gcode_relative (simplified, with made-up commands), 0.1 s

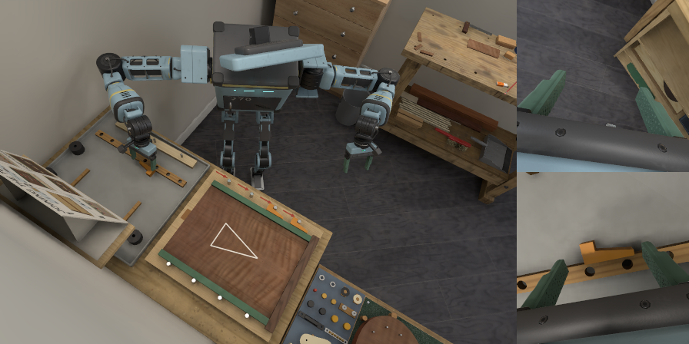R 396 -465 80, 20 -13 -97, -53 -85 0, 94. L 438 447 137, 42 7 -90, 17 -98 0, 90. Base. Camera 1068 -93 1267, -47 9 -88, 3 100 9

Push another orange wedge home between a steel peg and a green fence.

T1 G91 G1 X-0.3 Y-0.2 Z-12.7
